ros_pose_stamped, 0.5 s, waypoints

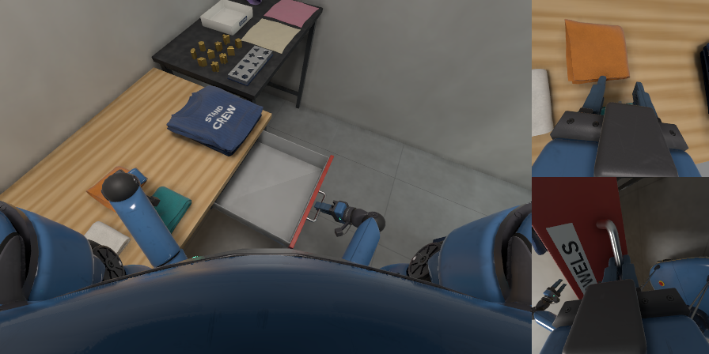R 385 -229 686, 45 70 -55, -25 -49 -83, 12. L 400 463 899, 44 46 -77, 74 -67 3, 50. Base. Head 0 63. Camera 93 1 1537, 46 0 -89, 0 -100 0
right_pose: {position: {x: 0.3848, y: -0.2289, z: 0.6856}, orientation: {x: -0.852, y: 0.226, z: -0.146, w: 0.450}}
right_gripper: {position: 0.0118}
left_pose: {position: {x: 0.3998, y: 0.4626, z: 0.8994}, orientation: {x: -0.858, y: -0.387, z: -0.315, w: 0.126}}
left_gripper: {position: 0.0503}
base: {forward: 0.0000, left: 0.0000, turn_left: 0.000}
head: {pan: 0.001, tilt: 1.098}

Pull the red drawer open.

right_pose: {position: {x: 0.3803, y: -0.2434, z: 0.6864}, orientation: {x: -0.852, y: 0.228, z: -0.149, w: 0.448}}
right_gripper: {position: 0.0001}
left_pose: {position: {x: 0.4001, y: 0.4621, z: 0.8995}, orientation: {x: -0.858, y: -0.386, z: -0.315, w: 0.126}}
base: {forward: 0.0001, left: 0.0000, turn_left: 0.000}
